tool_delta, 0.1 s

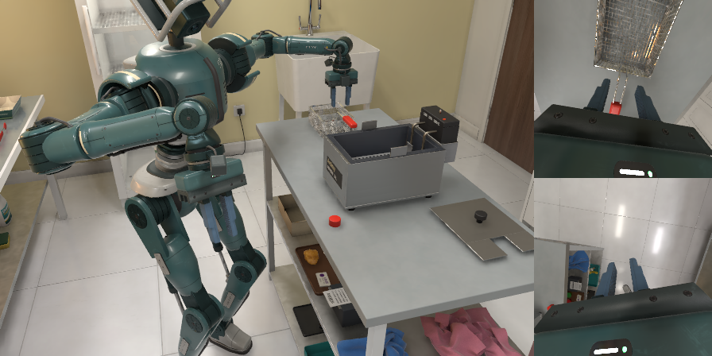R -94 490 665, 17 94 -29, -81 -4 -58, 24. L 253 639 1664, 0 100 -1, 97 0 23, 45. Base. Camera 779, -2 50 87, 100 3 0

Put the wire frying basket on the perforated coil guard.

R500500500 L499500504500501500500 B500500500
